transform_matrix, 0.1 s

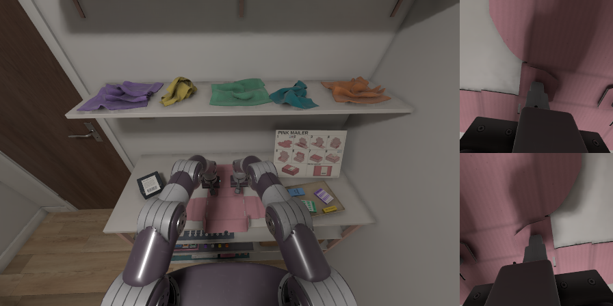R 568 -60 20, 0 0 -100, 1 -100 0, 0. L 563 93 20, 1 0 -100, 0 -100 0, 0. Base. Camera 25 -1 858, 72 -1 -70, -1 -100 0
right matrix: 1.000 0.013 0.000 0.568 0.013 -1.000 -0.002 -0.060 0.000 0.002 -1.000 0.020; gripper: 0.000
left matrix: 1.000 0.004 0.007 0.563 0.004 -1.000 0.002 0.093 0.007 -0.002 -1.000 0.020; gripper: 0.000
base: 0.000 0.000 0.000

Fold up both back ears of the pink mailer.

right matrix: 1.000 0.013 -0.001 0.568 0.013 -1.000 -0.001 -0.063 -0.001 0.001 -1.000 0.035
left matrix: 1.000 0.003 0.006 0.563 0.003 -1.000 0.002 0.097 0.006 -0.002 -1.000 0.036
